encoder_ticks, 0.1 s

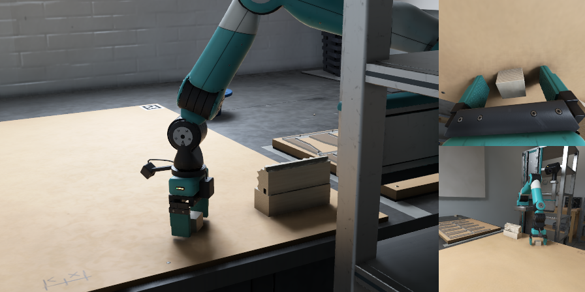R joints -51 63 95 0 22 7, 530 271 -1, 0 0 -100, 70 -71 0, 94. Torso joints 724. Camera -495 728 481, 85 -44 -28, -46 -89 -1
1467,2762,3133,2049,2300,2123,94,724

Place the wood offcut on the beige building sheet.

1467,2707,3158,2049,2328,2123,94,724
